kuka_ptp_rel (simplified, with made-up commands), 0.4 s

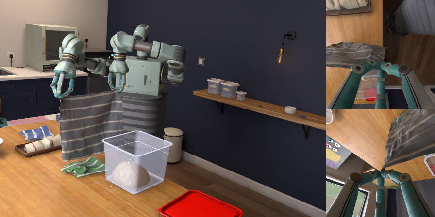R joints 104 16 -82 51 -135 101 106, 739 -160 1240, 49 -1 -87, 19 98 10, 0, tips 0 -9 145, 7 5 144, -3 1 142. L joints 115 13 -90 85 -107 120 -150, 475 9 1234, 0 -1 -100, -100 5 0, 0, tips 0 7 144, 8 -3 145, -6 -2 144. Torso joints 443. Base. Camera 1997 534 1579, -95 -18 -25, -21 97 9

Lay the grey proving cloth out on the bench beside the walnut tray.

R: PTP_REL {A1 -1.29, A2 1.48, A3 0.16, A4 2.94, A5 -0.49, A6 -0.73, A7 1.91}
L: PTP_REL {A1 -1.63, A2 0.04, A3 0.58, A4 1.60, A5 -0.98, A6 -0.76, A7 1.91}
